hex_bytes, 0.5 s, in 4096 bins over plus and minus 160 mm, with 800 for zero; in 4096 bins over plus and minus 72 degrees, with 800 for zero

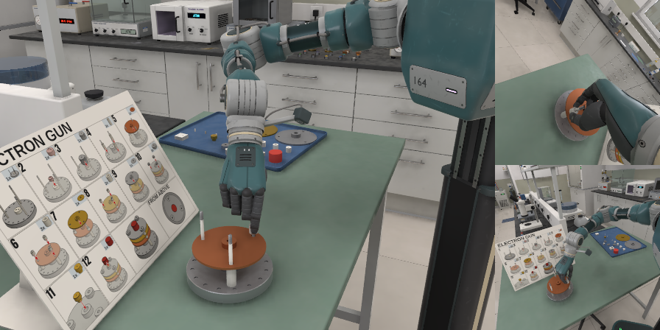R 8 433 715, 1 100 -1, -3 -1 -100, 3, tips 16 34 124, 16 59 125, 7 45 63, -10 43 56, -22 42 51. Base. Camera 523, 0 41 91, 100 1 0

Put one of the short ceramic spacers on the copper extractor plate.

8027FE854800800800FFF7FD7EE8067FD80E808800800800800800800800800800800800800
